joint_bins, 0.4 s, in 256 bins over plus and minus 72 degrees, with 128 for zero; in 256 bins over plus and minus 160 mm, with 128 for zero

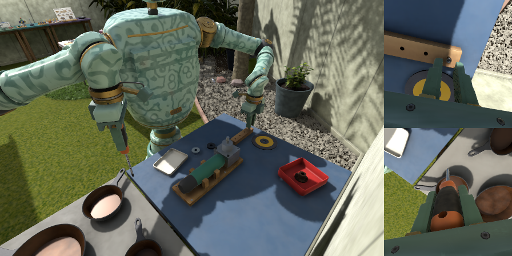R joints 91 65 -69 120 146 -135 -136, 399 -308 271, -1 -3 -100, 88 -47 1, 30. L joints 61 61 -79 122 95 -99 98, 367 262 50, 0 0 -100, -11 99 0, 17. Torso joints 347. Base. Camera 830 -385 585, -67 46 -58, 60 80 -5

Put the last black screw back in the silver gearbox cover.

128 128 128 128 128 128 128 0 125 127 127 125 123 131 126 40 128 128 128 128
